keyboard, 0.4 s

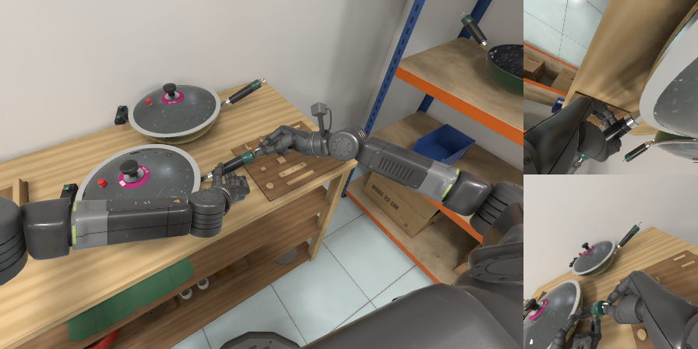R -4 479 480, -87 45 -20, -15 14 98, 0, tips 15 43 124, 17 53 125, 6 44 66, -10 42 59, -22 41 53. L -99 526 452, -13 2 99, -46 -89 -4, 24, tips 15 -27 124, 24 -66 126, 7 -66 125, -10 -43 55, -22 -42 51. Base. Head -22 50. Camera 633, 0 77 64, 100 0 0

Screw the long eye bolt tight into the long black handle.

R> k29 e15 l7 middle 0 0 1 ring 0 0 1 little 1 -1 1 L> x15
